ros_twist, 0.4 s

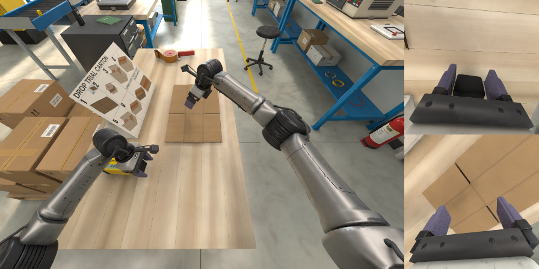R 736 -197 145, 32 27 -91, 65 -76 0, 94. L 522 92 74, -15 -26 -95, -87 49 0, 59. Base. Head -22 55. Camera 226 -27 618, 53 -22 -82, -38 -93 0

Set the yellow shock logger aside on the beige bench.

right_twist: {linear: {x: 0.000, y: 0.000, z: 0.000}, angular: {x: 0.00, y: 0.00, z: 0.00}}
right_gripper: {position: 0.094}
left_twist: {linear: {x: -0.168, y: 0.102, z: -0.003}, angular: {x: 0.00, y: 0.00, z: 0.05}}
left_gripper: {position: 0.046}
cmd_vel: {linear: {x: 0.000, y: 0.000}, angular: {z: 0.000}}
head: {pan: 0.00, tilt: 0.00}
